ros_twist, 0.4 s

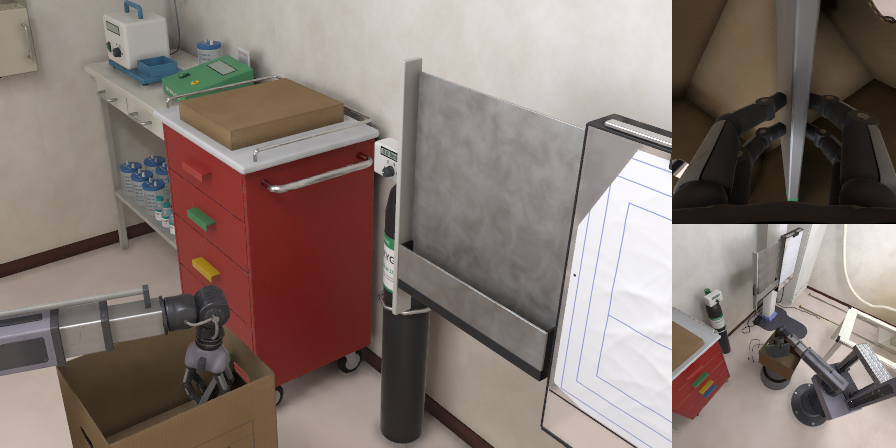R 343 -536 573, 0 15 -99, -1 -99 -15, 13, tips 19 -4 145, 18 25 145, -18 24 145, -18 -5 145. Camera -990 -1056 1742, 87 14 -46, 16 -99 0

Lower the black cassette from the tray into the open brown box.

twist: {linear: {x: 0.001, y: -0.019, z: 0.000}, angular: {x: 0.00, y: 0.00, z: 0.00}}
gripper: {position: 0.032}
thumb: {thumb_x: 0.000, thumb_y: -0.046, thumb_z: 0.002}
index: {index_x: 0.000, index_y: 0.027, index_z: 0.003}
middle: {middle_x: 0.000, middle_y: 0.027, middle_z: 0.003}
ring: {ring_x: 0.000, ring_y: -0.045, ring_z: 0.002}
